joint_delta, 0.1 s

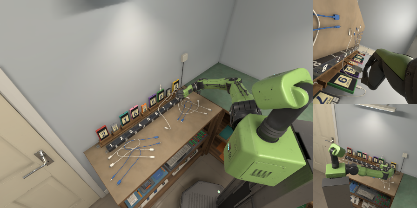R joints -24 72 57 65 -16, 427 -579 169, 95 -12 -29, 14 99 5, 0, tips 17 38 107, 19 52 109, 7 45 62, -10 43 56. Torso joints 794. Base. Camera 336 386 1041, 18 -68 -72, -97 -23 -3

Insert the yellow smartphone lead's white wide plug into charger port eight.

R557412502333450500t504521485i505479482m500500500r500500500
